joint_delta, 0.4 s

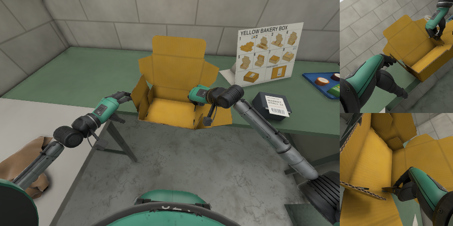R joints 31 34 -38 110 34 -58 -21, 536 -88 61, 41 -12 -90, 50 86 11, 0, tips 13 40 122, 17 50 125, 6 45 62, -10 43 56, -22 42 51. L joints -24 43 6 129 52 -17 -12, 451 217 94, 58 -27 -77, -70 33 -64, 96, tips 15 10 124, 21 -103 125, 4 -104 125, -13 -105 121, -28 -103 103. Torso joints 258. Base. Head 4 46. Camera 126 6 504, 61 5 -79, 7 -100 -1

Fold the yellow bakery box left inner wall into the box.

R495500497495500503499500t516536478i509461471m500500501r500500500l500500500 L507495490504493493500500t500499500i500501500m500500500r500500500l500500500 B500500500 E499500
